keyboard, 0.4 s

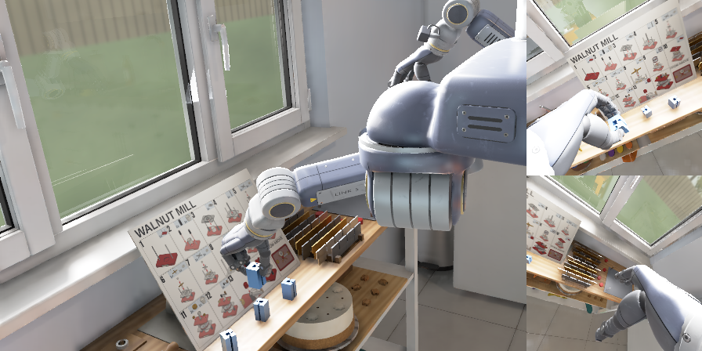R 333 284 1244, 0 100 0, -67 0 74, 96, tips 15 -12 123, 21 106 124, 4 106 125, -13 107 122, -28 104 102. L -71 515 918, 12 98 18, 84 0 -55, 21, tips 15 -29 124, 23 -66 125, 6 -65 125, -10 -43 56, -22 -42 51. Base. Camera 706, -3 33 94, 99 10 0

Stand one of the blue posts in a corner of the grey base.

R> a1 s1 L> a1 s1 x15 B 13 -23 -0.1
